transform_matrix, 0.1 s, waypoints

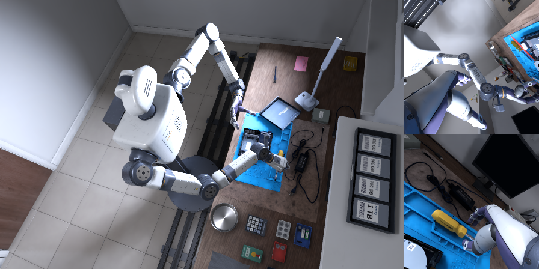R 590 108 809, 0 0 -100, 100 1 0, 42, tips 15 18 124, 24 75 125, 6 75 125, -10 40 66, -21 39 60. L 378 249 997, 82 -57 0, 57 82 0, 96, tips 15 12 123, 21 -106 124, 4 -106 125, -13 -107 122, -28 -104 102. Base. Camera 551 -374 2179, -28 37 -89, 94 30 -18
right matrix: -0.009 1.000 0.005 0.590 1.000 0.009 -0.001 0.108 -0.001 0.004 -1.000 0.809; gripper: 0.042; thumb: 0.015 0.018 0.124; index: 0.024 0.075 0.125; middle: 0.006 0.075 0.125; ring: -0.010 0.040 0.066; little: -0.021 0.039 0.060
left matrix: 0.000 0.573 0.819 0.378 0.002 0.819 -0.573 0.249 -1.000 0.002 -0.001 0.997; gripper: 0.096; thumb: 0.015 0.012 0.123; index: 0.021 -0.106 0.124; middle: 0.004 -0.106 0.125; ring: -0.013 -0.107 0.122; little: -0.028 -0.104 0.102
base: 0.000 0.000 0.000

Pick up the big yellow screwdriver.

right matrix: -0.019 1.000 0.003 0.589 1.000 0.019 0.006 0.108 0.006 0.003 -1.000 0.809; thumb: 0.015 0.018 0.125; ring: -0.010 0.039 0.066
left matrix: -0.006 0.571 0.821 0.378 0.001 0.821 -0.571 0.249 -1.000 -0.003 -0.006 1.012
